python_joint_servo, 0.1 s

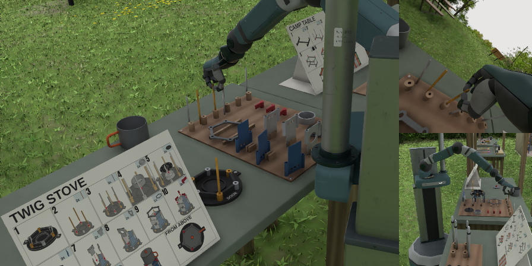R joints -58 57 72 9 0, 439 634 101, 5 9 -99, 53 84 10, 0, tips 17 37 107, 19 56 108, 7 44 74. Torso joints 655. Base. Camera -865 66 737, 78 38 -49, 39 -92 -10
arm.servo_j([-1.011, 0.987, 1.256, 0.152, 0.002])
arm.gripper.move(0.000)
arm.move_thumb(0.017, 0.037, 0.107)
arm.move_index(0.019, 0.056, 0.108)
arm.move_middle(0.007, 0.044, 0.074)
torso.move(0.655)
base.move(0.000, 0.000, 0.000)

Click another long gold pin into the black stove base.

arm.move_thumb(0.017, 0.034, 0.106)
arm.move_index(0.019, 0.052, 0.108)
